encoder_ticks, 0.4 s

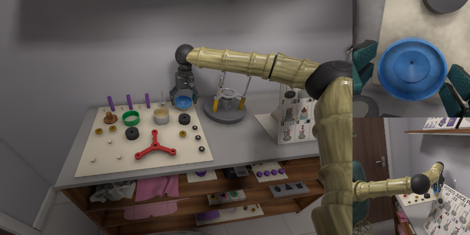R joints 101 32 81 91 -80 -87 54, 805 -75 48, -1 0 -100, -7 100 1, 99. Torso joints 510. Base. Head -3 41. Camera 134 -5 526, 75 -4 -66, -5 -100 0
3198,2409,2970,3083,1137,1060,2664,99,510,0,0,2048,2016,2517

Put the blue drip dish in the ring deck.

3198,2408,2970,3082,1137,1060,2658,75,510,0,0,2048,2016,2516
